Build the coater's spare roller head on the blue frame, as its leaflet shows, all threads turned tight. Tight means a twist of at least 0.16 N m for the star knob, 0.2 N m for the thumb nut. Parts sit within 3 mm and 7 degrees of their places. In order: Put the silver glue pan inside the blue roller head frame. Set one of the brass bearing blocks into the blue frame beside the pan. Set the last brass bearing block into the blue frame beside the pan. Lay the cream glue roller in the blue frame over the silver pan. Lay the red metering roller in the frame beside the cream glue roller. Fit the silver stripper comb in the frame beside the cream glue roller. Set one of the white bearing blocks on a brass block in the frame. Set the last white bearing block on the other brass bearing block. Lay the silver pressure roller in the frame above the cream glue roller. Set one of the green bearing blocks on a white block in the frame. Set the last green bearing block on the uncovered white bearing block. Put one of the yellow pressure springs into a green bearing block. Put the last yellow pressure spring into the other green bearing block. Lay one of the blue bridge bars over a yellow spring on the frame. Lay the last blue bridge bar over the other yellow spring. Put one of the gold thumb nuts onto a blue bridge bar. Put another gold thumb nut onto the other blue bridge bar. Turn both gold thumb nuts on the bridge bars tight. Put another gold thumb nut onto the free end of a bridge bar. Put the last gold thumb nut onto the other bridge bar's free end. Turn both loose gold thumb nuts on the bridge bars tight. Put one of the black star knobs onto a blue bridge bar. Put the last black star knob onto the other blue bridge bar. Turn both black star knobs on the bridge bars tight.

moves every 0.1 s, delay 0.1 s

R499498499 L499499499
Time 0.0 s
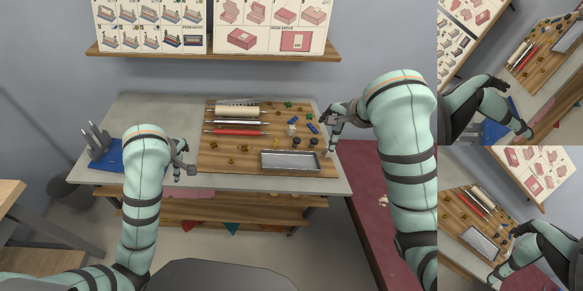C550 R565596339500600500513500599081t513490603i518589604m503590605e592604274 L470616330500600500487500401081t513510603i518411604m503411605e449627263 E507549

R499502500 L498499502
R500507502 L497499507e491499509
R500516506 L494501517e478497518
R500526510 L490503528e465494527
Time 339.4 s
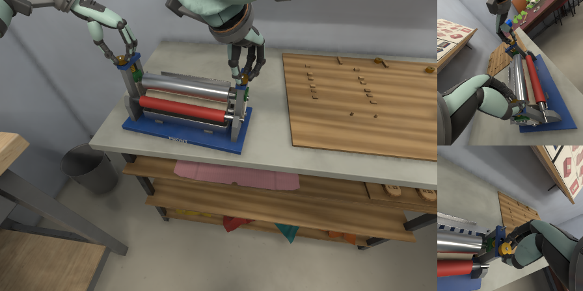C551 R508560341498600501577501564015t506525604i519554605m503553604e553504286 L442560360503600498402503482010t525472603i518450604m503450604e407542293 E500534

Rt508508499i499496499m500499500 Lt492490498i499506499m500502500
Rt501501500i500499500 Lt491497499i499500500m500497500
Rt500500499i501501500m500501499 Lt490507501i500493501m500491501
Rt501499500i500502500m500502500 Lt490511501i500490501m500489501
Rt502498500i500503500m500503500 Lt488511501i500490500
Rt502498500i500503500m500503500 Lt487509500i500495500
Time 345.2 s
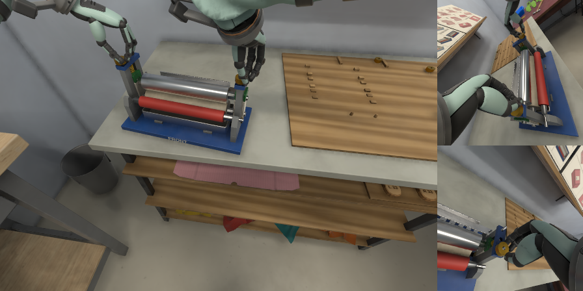C551 R509560341498600500565501576008t504530602i518552605m503549604e559505286 L442559360503600499406502466000t525465602i517453605m503452604e401543290 E500534

Rt509488502i500509500m500509501 Lt490519503i500489501m500489501
Rt511488501i500506500 Lt488520503i500494500m500494500
Rt507493500 Lt485522503
Rt503497500 Lt482524503
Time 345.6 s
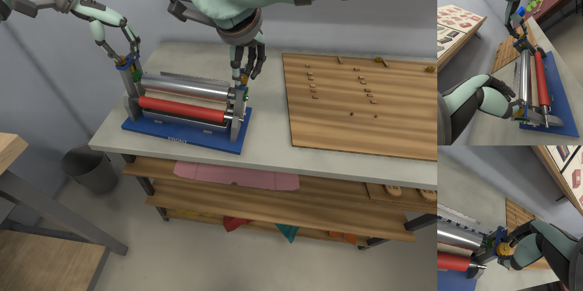C551 R509560341498600500565501576030t512518604i518560605m503560605e559505286 L443559360503600499406503466016t526469602i518440606m503440606e401542289 E500534

Rt499501500 Lt480526502i500499500
Rt497503500 Lt479523500
Lt492503499
Lt503492500
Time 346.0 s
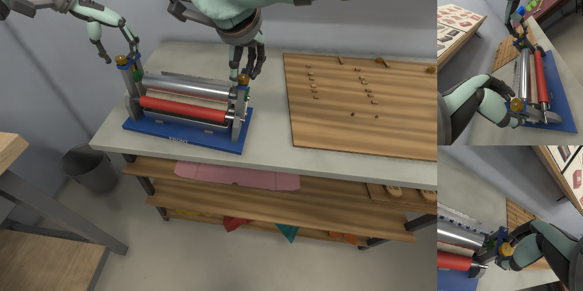C551 R509560340498600500565501576032t514516604i518561605m503561605e560505286 L442560360503600498406503466041t508493604i518439605m503439605e402542289 E500534

Lt507488501
hold
hold
hold
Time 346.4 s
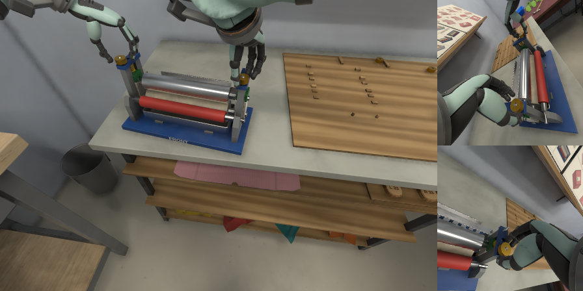C551 R509560340498600500565501576030t513518604i518561605m503561605e560505285 L442559360503600499406503466033t511485605i518439605m503439605e402542289 E500534

Lt501499500
R501498499500495501500 L501498499500495500500
R501496498500486501500 L501496499500485500500
R501496498500474500500 L500496498500474500500
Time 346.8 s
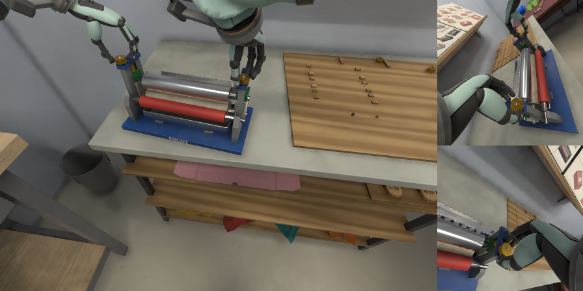C551 R509560340498600500562502578030t513518604i518561605m503561605e561505285 L442560360503600498407503463031t512483605i518439605m503439605e401542288 E500534

R500497499500463500500 L500495498501463500500
R501498499500457500500 L500497499500457500500
R501500498500455500500 L500499499500456500500
R501501499500459501500 L500501498500459500500
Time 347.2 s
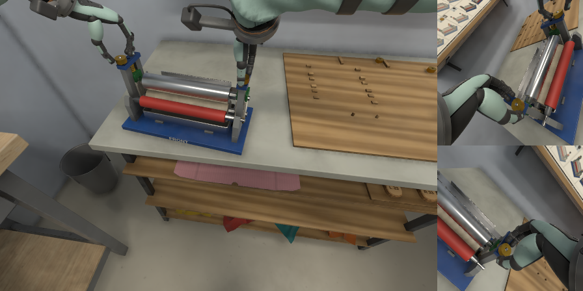C551 R508559340499600498515502599030t513518604i518561605m503561605e575513287 L441559360503600500438502422031t512483605i518439605m503439605e392541282 E500534

R501501499500467501500 L500501498501467500500
R501501499500479501500 L500500499501479499500
R501500499500491501500 L500499499500491499500
R500499498500498500500
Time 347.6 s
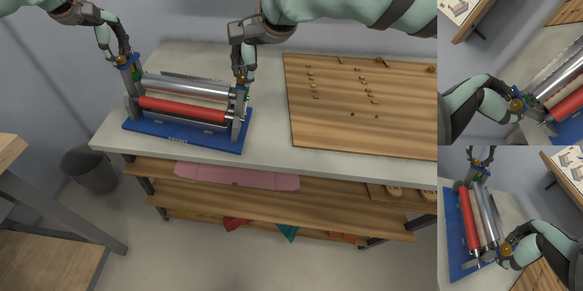C551 R508560340499600498467502594030t513518604i518561605m503561605e584523287 L441560360503600503483503402031t512483605i518439605m503439605e390536280 E500534

hold
hold
Rt500504500i500495500m500495500 Lt500494500i500506500m500505500
Ri500491500
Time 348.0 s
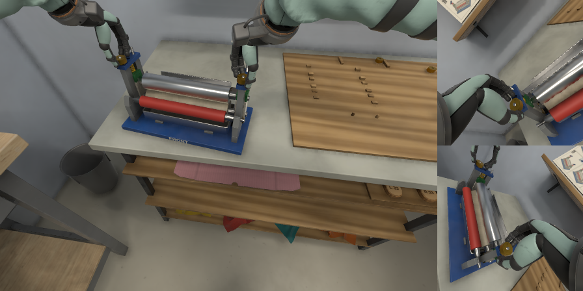C551 R509560340499600498465502594030t513518604i518561605m503561605e585523287 L441560360503600502484503401031t512483605i518439605m503439605e390536280 E500534

Rt500504500i500496500m500495500 Li500506500m500505500
Rt500504500i500498500m500495500 Lt500500499i500506500m500505500
Rt500504500i500501500m500496500 Lt501495499i500503500m500501500
Rm500499500 Lt502483495i499509497m500504498
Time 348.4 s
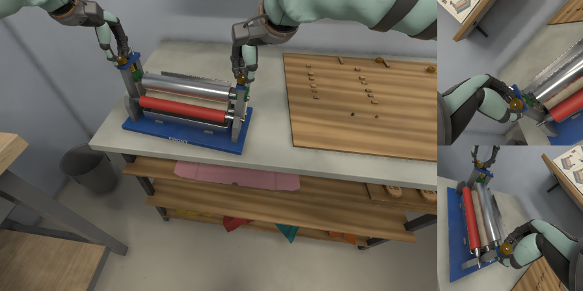C551 R508560340499600498465502594021t513522604i518557605m503555605e585523287 L441560360503600502484503401023t512480605i518446606m503445605e390536280 E500534

Rt500505499i500495499m500497499 Lt503470489i499515493m500507496
Rt502519494i499486496m501492497 Lt504464485i499519491m500509496
Rt504531486i499477491m501487494 Lt505463483i499521490m500508497
Rt504534482i499476489m501486493 Li499521490m501506498
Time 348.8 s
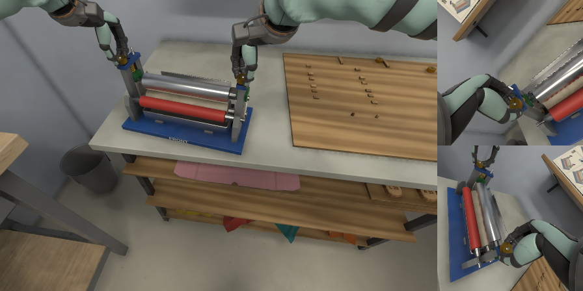C551 R509560340499600498465502594018t513525604i518556605m503555606e585523287 L441560360503600502484503401016t512477604i517448605m503450603e390536280 E500534

Rt503529487i499479492m500487495 Lm501505498
Rt503524490i499483494m500489496 Lt505467485i497519491m501504498
R500499499500512500500 L502498500500513500500t504470487i497516493m500503499
R500499500500533500500 L502498500500534501500t504474489i496514494m500501499
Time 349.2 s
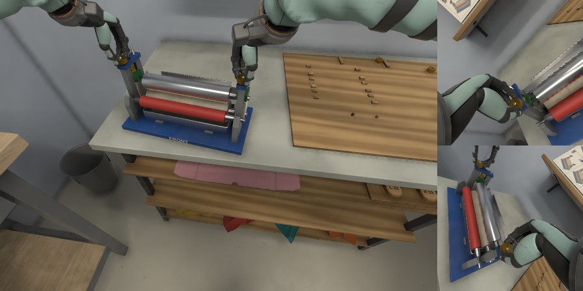C551 R509560340499600498465502594016t511526604i518555605m503553605e585523288 L441560360503600502485502401015t512477604i521449605m504451603e390536280 E500534

R500499500500548500500 L501498500500547500500t502477491i496512495
R502499500500552500500e455467499 L502498501500552499500t499479493i498512496m500499500
R504499500500552500500i499488496m501487495 L503498501501553500500t495479492i499517494
R506499500500553499500t509522491i499490496 L503498500501553500500t493475490i499521492m500501500
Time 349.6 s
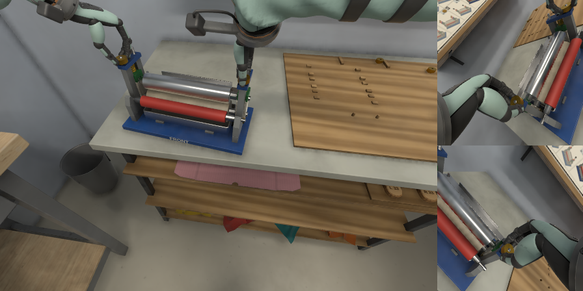C551 R508560340498600498526502597015t508526604i518551604m503556606e573512287 L441560360503600499430502429015t521476604i517445605m504451602e394542283 E500534

R506498500500548499500t512521493i498491497 L503498500500548500500t490475490i500522491
R506498499500539499500t515520493i497493497m500489496 L504497500501538500500t486477490i501523490
R506498498500526500500t518519494i497496498m500489496 L503497499501525500500t483478490m500502499
Rt505516495i498497499m500490497 L503497497500512501500t489478491i493518493m500501499
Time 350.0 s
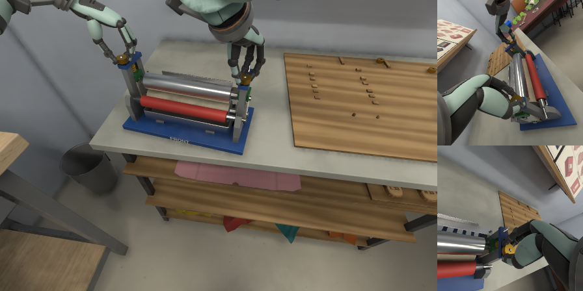C551 R508560341498600500581502558012t509526604i519546603m503556606e552503284 L442560360504600498401503489011t528472603i524445606m504452603e412539292 E500534

R506498495500503500500t498510497i499498499 Lt491481492i489514495
Rt496508497i499497499m500489497 Lt496481492i490515495m500499500
Rt495506498
R504498494t494505498i499497499m500492497 Lt498490497i499509498m500500501
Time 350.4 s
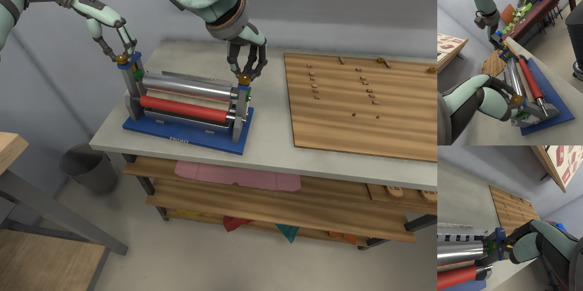C551 R509560341498600501587501550003t520535602i518547604m503554606e549503284 L441560360503600497400503500013t520473603i520443606m504452602e419536294 E500534

Rt493496501i500504501m500498499 Lt499499500i503500500m500501500
Rt493487502i500512501m500505499 L504498495t499500500i503499500m500499500
Rt492484502i500514501m500507499 Lt498501500i503498500
Rt490484502i500513501m500507499 Lt498500500i502497500m500497500
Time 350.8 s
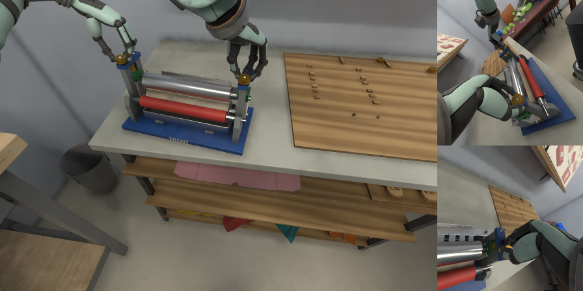C551 R509560341498600501587501550009t521531603i518550604m503555606e549503283 L441560360503600497400503500016t522476604i522442606m504452602e419536294 E500534

Rt489487501i500506501 Lt498501499i501497500m500497500
Rm500501500 Lt496504500i498496500m500492502
Rt499500500 Lt494505500i496498500m500492502
Rt502503500i500499500 Lt492505500i496500499m500492502
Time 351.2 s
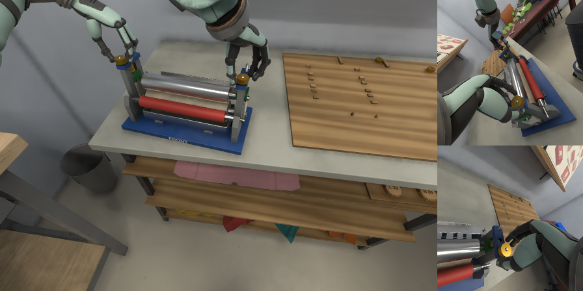C551 R509560341498600501587501550035t510514605i518562605m503561605e549503284 L441560361503600498400503500023t519479604i523439606m504448603e418536295 E500534

Lt495502500i497501499
Li498501499m500497501
Rt501501500
Li499500500
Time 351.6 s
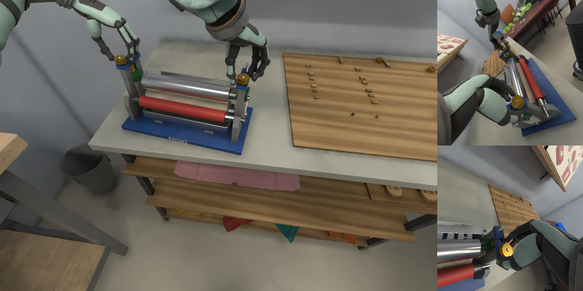C551 R509560340498600500587502550031t512517605i518561605m503561605e549503284 L441560361503600498400503500031t513483604i519439605m504440605e418536295 E500534

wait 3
R501496498 L501496496
R501494499500498500500 L501493496500498500500
R501491499500492500500 L502490496500492500500e492508498
R501488498501484500500 L501488496500484501500e480514496
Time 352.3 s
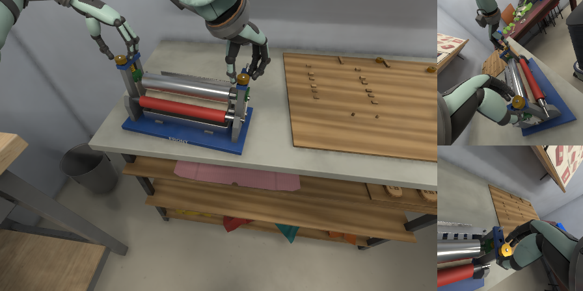C551 R509559341498600500586502551031t512517605i518561605m503561605e549502284 L441559361503600497400503498031t513483604i518439605m504439605e418535294 E500534

R501484498501475500500 L500484497500474501500
R502480499500467500500 L501479497500467500500
R504478499500461500500 L504477496500462500500
R508479500500458500500 L508478495500460500500
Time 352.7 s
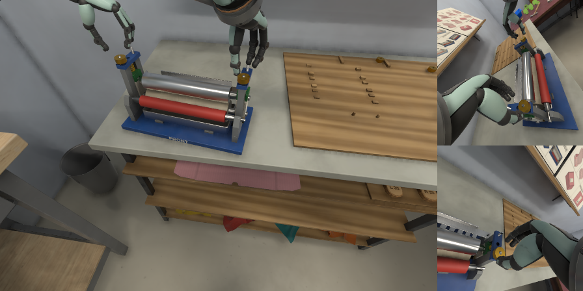C551 R509553340498600500562501578031t512517605i518561605m503561605e560502283 L441552360502600498407501462031t513483604i518439605m504439605e406540290 E500534

R518485502500456500500 L518484493500462500500
R528493505500455500500 L528490489500464500500
R539501508501455500500 L540496484500467500500
R546507509501457500500 L549502481500470501500
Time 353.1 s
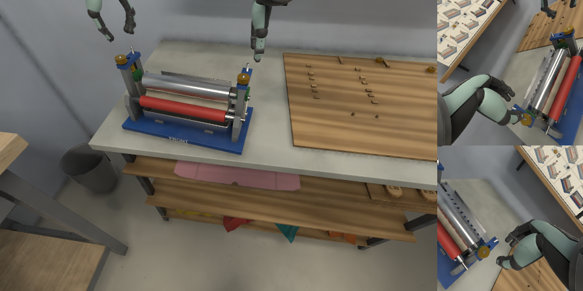C551 R516547342499600499500501600031t512517605i518561605m503561605e583512283 L448546358502600499444500417031t513483604i518439605m504439605e398536286 E500534

R547510508500460500500 L555505478499472501500
R543510507500464499500 L557507477499473500500
R532508506501473499500 L556508477500473500500
R521505504501482500500 L553507478500474500500
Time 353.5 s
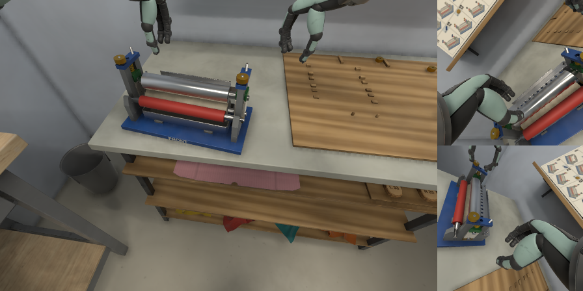C551 R535551346499600500443500582031t512517605i518561605m503561605e600527279 L471548349500600499485499401031t513483604i518439605m504439605e406528289 E500534

R511502501500490500500 L545505481500477500500
L537504484500481500500
R499498499500499499500 L525503489500487499500
R498498499 L514501493500492499500
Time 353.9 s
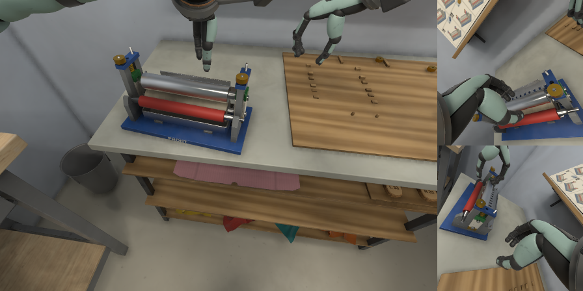C551 R541553347499600500429499571031t512517605i518561605m503561605e603531278 L492552341499600500519500402031t513483604i518439605m504439605e426518291 E500534

L505499496
hold
hold
hold
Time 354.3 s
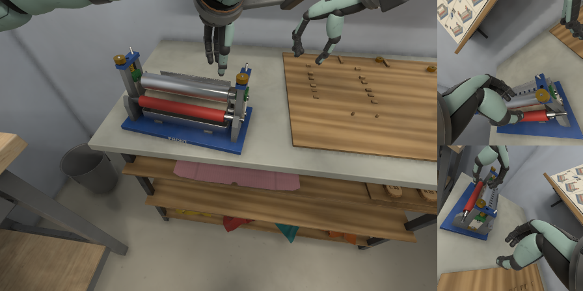C551 R541553347500600500429500570031t512517605i518561605m503561605e603531278 L496552339500600500526500404031t513483604i518439605m504439605e432516291 E500534

hold
R498498498 L498499499
hold
L498498498
R499498499
hold
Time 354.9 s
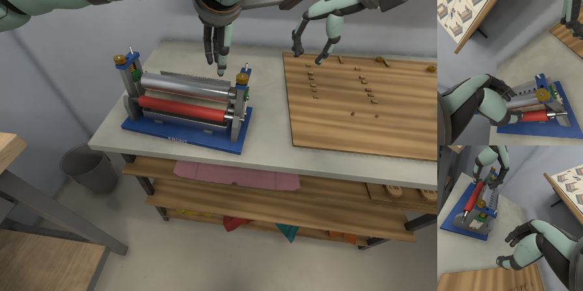C551 R541552347500600500429500570031t512517605i518561605m503561605e603531278 L496552339500600500526500404031t513483604i518439605m504439605e431516291 E500534

hold
B503497498
B509491494
B515484489
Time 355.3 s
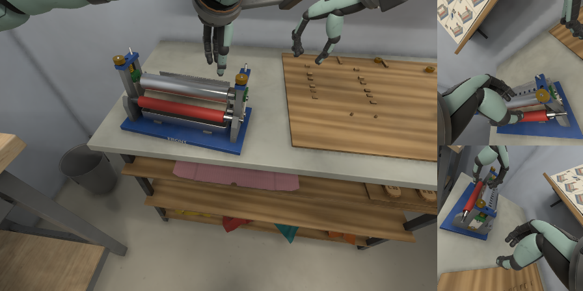C551 R541552348500600500429500570031t512517605i518561605m503561605e603531279 L496552339500600500526500403031t513483604i518439605m504439605e431516291 E500534

B520477484
B525471480
B531465477
L501498499 B535460474
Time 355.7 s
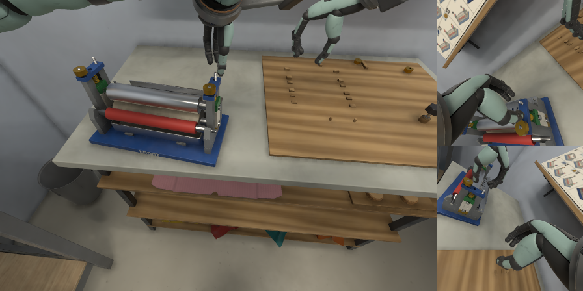C551 R541553348500600500429500570031t512517605i518561605m503561605e600531278 L496552340500600500526500403031t513483604i518439605m504439605e429516289 E500534

B538457471
B540454469
B543451467
B544449466
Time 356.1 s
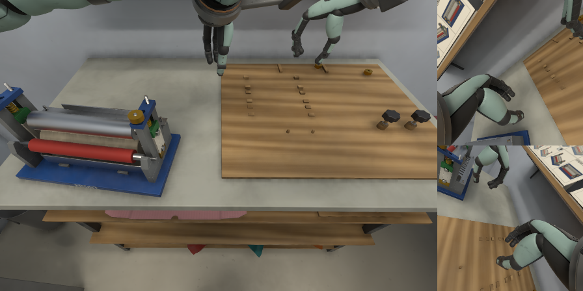C551 R541552347500600500429500570031t512517605i518561605m503561605e599531277 L496552340500600500526500404031t513483604i518439605m504439605e428516288 E500534

B544448465
B544448466
B543450467
B541453468
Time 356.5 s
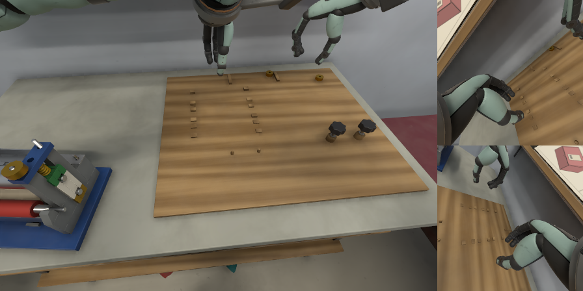C551 R541552347500600500429500570031t512517605i518561605m503561605e599531276 L495552339500600500526500404031t513483604i518439605m504439605e427516287 E500534

B539456470
B536459473
B531464476
B527470479
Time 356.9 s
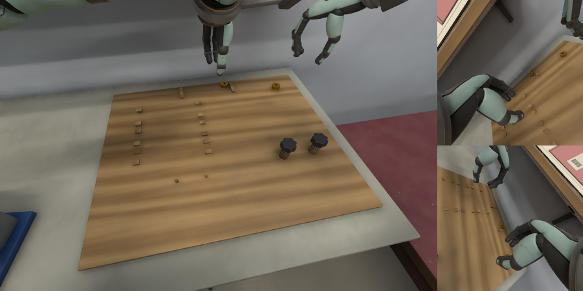C551 R540553347500600500429500570031t512517605i518561605m503561605e599530276 L495552339500600499526500404031t513483604i518439605m504439605e427516288 E500534

B522476483
B516482488
B510489493
B504495497
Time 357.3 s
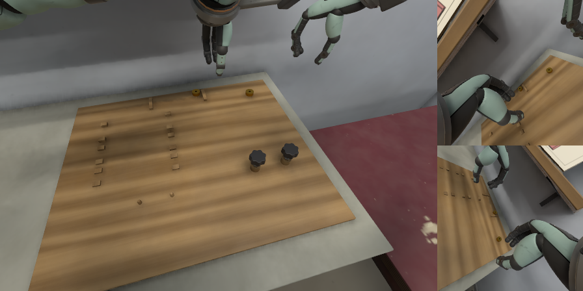C551 R540553347500600500429500570031t512517605i518561605m503561605e601530277 L495552339499600499526500404031t513483604i518439605m504439605e429515289 E500534

hold
hold
hold
hold
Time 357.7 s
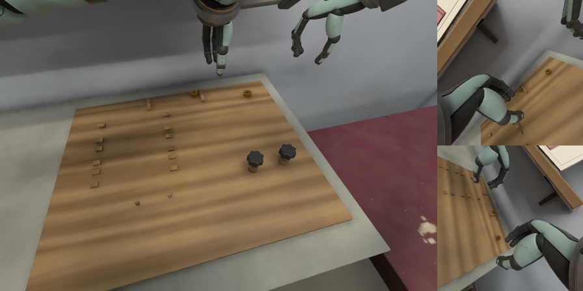C551 R540552347500600500429500570031t512517605i518561605m503561605e603531278 L495552339500600500526500404031t513483604i518439605m504439605e431516292 E500534

R498504502t500498500i500502500m500502500 L499504502t500502500i500497500m500497500
R494508504t500496500i500505500m500505500 L496509503t500504500i500495500m500495500
R489515508 L492517506
R485524512 L489526511t500503500
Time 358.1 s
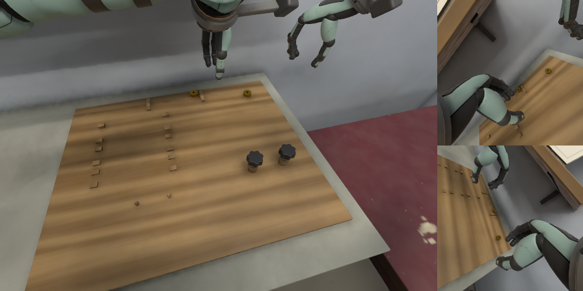C551 R539555349500600500429500570036t512515605i518564606m503564605e602532279 L494556341500600500526500403036t513485604i518436605m504436605e430517292 E500534

R481534517 L487537516
R478540521 L485545518
R476543523 L484547520
R475543523 L484544523
